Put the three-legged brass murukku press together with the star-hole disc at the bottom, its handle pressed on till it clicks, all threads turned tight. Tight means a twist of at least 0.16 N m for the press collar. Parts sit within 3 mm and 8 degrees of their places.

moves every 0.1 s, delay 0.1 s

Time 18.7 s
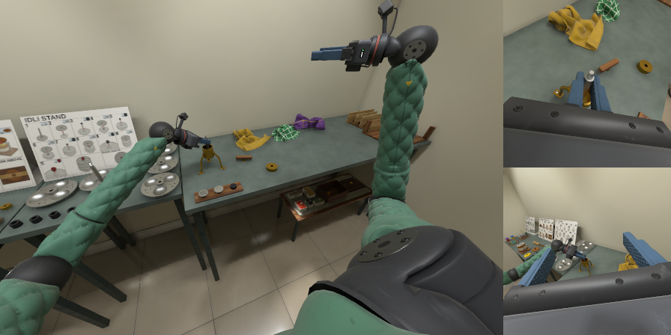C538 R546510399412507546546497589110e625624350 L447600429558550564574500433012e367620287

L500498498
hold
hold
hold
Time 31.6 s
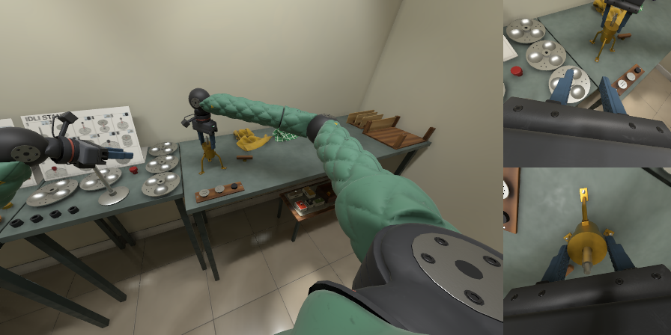C538 R446606427500600500428500569058e568568395 L395578368538554575589500455043e328613230

R501501499500556500500
R501501499500556500500
R501501499500556500500
R501501498501557500500
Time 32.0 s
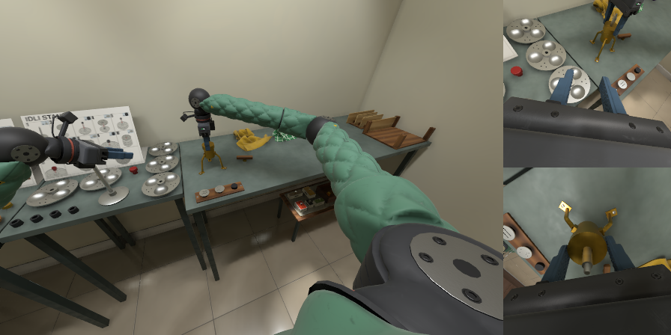C538 R446606427500600500500500600058e567570395 L395578368538554575589500455043e328613230

R502501498501558500500
R502501498500556500500
R502501498500556500500
R501501498500556500500e494506500
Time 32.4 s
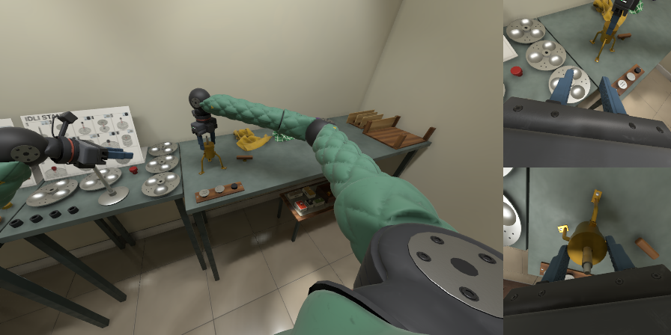C538 R447606427500600500574500567058e567572395 L395578368538554575589500455043e328613230

R501501498500557500500
R501501498500556500500
R501501498500557500500
R501501498500556500500
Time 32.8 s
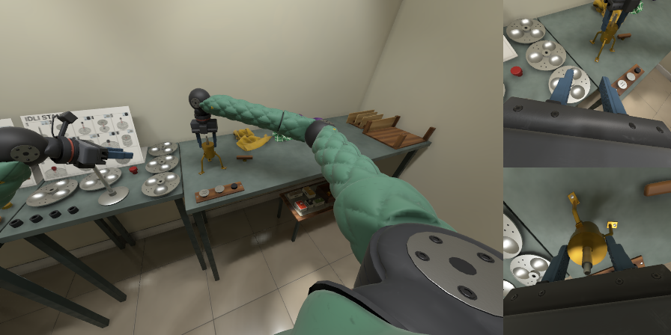C538 R447606428500600501599500490058e567574394 L395578368538554575589500455043e328613230

R501501498500556500500
R501501498500555500500
R501501498500556501500e494506500
R500501498500556501500
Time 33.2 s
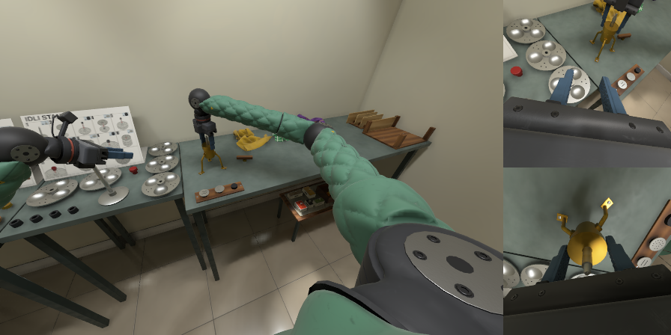C538 R447606427500600501561500420058e566576394 L395578368538554575589500455043e328613230

R500501498500553501500
R500501498500533500500
R500501498500513500500
hold
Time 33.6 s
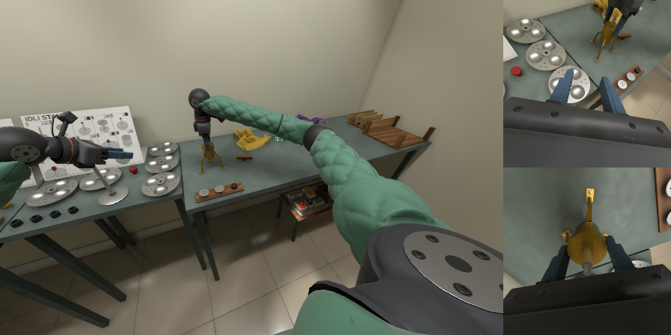C538 R447606427500600500515500401058e566577394 L395578368538554575589500455043e328613230

hold
R500498499
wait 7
R500498499500500500510
hold
hold
hold
